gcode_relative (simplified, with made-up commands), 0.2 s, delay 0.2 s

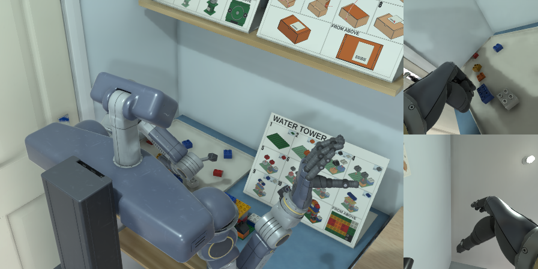R 293 -415 530, 53 -74 42, -13 41 90, 96, tips 15 -12 123, 21 106 124, 4 106 125, -13 107 122, -28 104 102. L 437 247 65, 14 31 -94, -38 -86 -34, 0, tips 21 -44 80, 17 -48 124, 6 -44 74, -10 -40 66, -22 -38 60. Base. Camera -584 -744 1229, 62 53 -58, 65 -76 1

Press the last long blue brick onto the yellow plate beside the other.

G4 P0
